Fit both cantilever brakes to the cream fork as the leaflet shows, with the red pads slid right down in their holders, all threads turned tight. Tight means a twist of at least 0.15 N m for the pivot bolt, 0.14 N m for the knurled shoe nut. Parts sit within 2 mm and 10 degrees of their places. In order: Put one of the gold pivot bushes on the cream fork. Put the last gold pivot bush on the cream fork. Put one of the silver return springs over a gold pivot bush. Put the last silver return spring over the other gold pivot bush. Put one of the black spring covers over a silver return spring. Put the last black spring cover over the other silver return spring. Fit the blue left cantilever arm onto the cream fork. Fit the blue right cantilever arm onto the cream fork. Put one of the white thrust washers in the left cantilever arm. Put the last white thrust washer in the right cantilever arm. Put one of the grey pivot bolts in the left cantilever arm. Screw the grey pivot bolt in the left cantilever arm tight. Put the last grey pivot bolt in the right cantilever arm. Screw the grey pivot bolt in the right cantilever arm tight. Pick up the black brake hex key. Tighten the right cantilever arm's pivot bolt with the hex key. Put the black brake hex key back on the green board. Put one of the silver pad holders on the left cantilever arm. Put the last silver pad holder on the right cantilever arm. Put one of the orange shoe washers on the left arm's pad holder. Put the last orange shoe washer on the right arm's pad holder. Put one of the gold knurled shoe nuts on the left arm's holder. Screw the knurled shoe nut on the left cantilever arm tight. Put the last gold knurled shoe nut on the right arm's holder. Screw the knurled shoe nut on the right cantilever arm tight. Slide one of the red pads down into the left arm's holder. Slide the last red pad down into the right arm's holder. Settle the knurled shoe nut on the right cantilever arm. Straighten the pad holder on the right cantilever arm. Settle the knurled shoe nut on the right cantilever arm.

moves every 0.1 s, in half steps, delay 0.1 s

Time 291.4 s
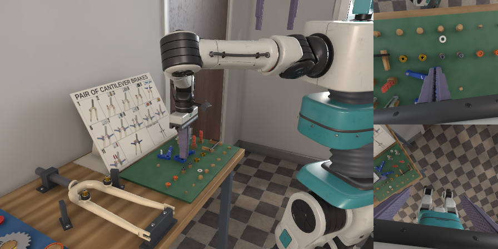C522 R581517520500600500594500534128e654465505 L498622470500600500460500409004e498522400

L447458454500446500500e526468455
L436464445500432500500
L430470441500424500500
L428472439500418500500
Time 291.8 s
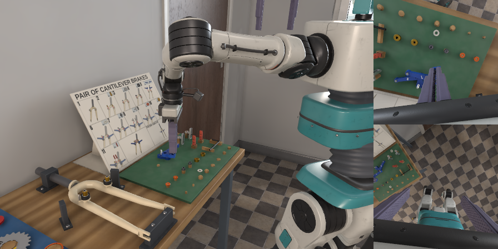C522 R581517520500600500594500534128e654465505 L487614461500600500495500400004e502517393

L426474438500414500500
L426478438499410502500
L427482437497406500500
L426482438500402500500e507498490
